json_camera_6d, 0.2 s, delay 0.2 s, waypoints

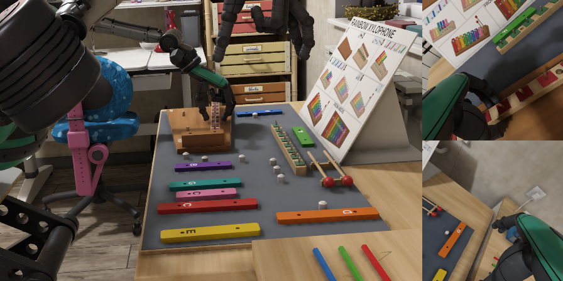R 69 -124 770, 5 95 29, 100 -6 3, 96, tips 15 -12 123, 24 105 124, 6 106 125, -10 40 67, -21 39 60. L 11 -66 1440, 4 96 28, -100 3 2, 31, tips 15 -24 124, 24 -70 125, 7 -70 125, -10 -41 64, -21 -39 58. Camera 403, -5 -95 -29
{"right": {"position": [0.069, -0.124, 0.770], "rotation": [-0.045, -0.293, 0.955, 0.998, -0.062, 0.028], "gripper": 0.096, "thumb": [0.015, -0.012, 0.123], "index": [0.024, 0.105, 0.124], "middle": [0.006, 0.106, 0.125], "ring": [-0.010, 0.040, 0.067], "little": [-0.021, 0.039, 0.060]}, "left": {"position": [0.011, -0.066, 1.440], "rotation": [-0.012, 0.280, -0.960, -0.999, 0.033, 0.022], "gripper": 0.031, "thumb": [0.015, -0.024, 0.124], "index": [0.024, -0.070, 0.125], "middle": [0.007, -0.070, 0.125], "ring": [-0.010, -0.041, 0.064], "little": [-0.021, -0.039, 0.058]}}

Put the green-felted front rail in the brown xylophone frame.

{"right": {"position": [0.069, -0.124, 0.770], "rotation": [-0.037, -0.293, 0.955, 0.998, -0.060, 0.020], "gripper": 0.096, "thumb": [0.015, -0.012, 0.123], "index": [0.024, 0.105, 0.124], "middle": [0.005, 0.106, 0.125], "ring": [-0.010, 0.039, 0.067], "little": [-0.021, 0.039, 0.060]}, "left": {"position": [0.011, -0.084, 1.433], "rotation": [-0.013, 0.280, -0.960, -0.999, 0.033, 0.023], "gripper": 0.035, "thumb": [0.015, -0.022, 0.124], "index": [0.024, -0.072, 0.125], "middle": [0.006, -0.072, 0.125], "ring": [-0.010, -0.041, 0.065], "little": [-0.021, -0.040, 0.059]}}
